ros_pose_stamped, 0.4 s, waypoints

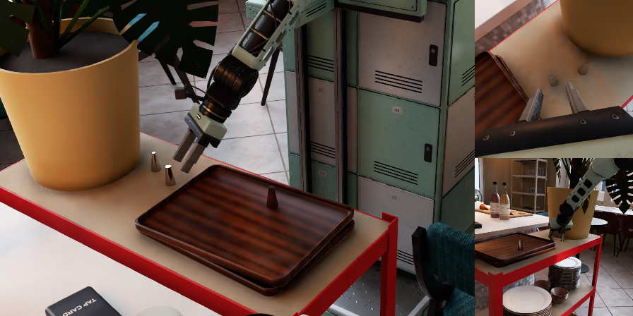R 830 26 48, 55 -31 -78, -49 -87 0, 44. Camera 1839 1105 890, -64 -58 -50, -64 77 -8
pose: {position: {x: 0.8302, y: 0.0257, z: 0.0483}, orientation: {x: 0.911, y: -0.241, z: 0.322, w: 0.086}}
gripper: {position: 0.0442}

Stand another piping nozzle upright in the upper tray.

pose: {position: {x: 0.8564, y: 0.0097, z: 0.0282}, orientation: {x: 0.911, y: -0.241, z: 0.322, w: 0.086}}
